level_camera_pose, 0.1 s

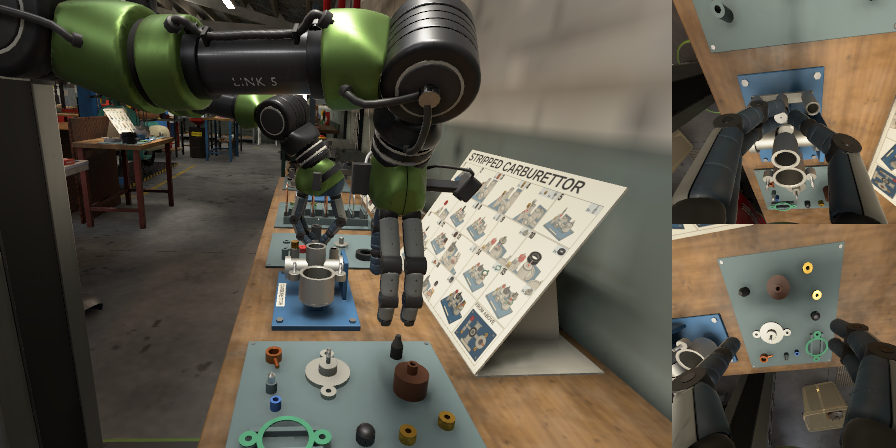R 66 184 399, 0 100 0, 7 0 -100, 99, tips 0 -59 145, 12 57 147, -12 57 147. L -23 243 713, -1 100 0, 99 1 -11, 6, tips 0 13 145, 12 -7 146, -12 -13 147. Base. Camera 331, 2 28 96, 100 -6 0
R517546350500600500507500400099t500500500i500500500m500500500 L494561428499600500599501489006t500500500i500500500m500500500 B500500500

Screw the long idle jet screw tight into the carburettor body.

Ri500500499m500500499 L494561429499600500594501534012t500502500i500497500m500498500
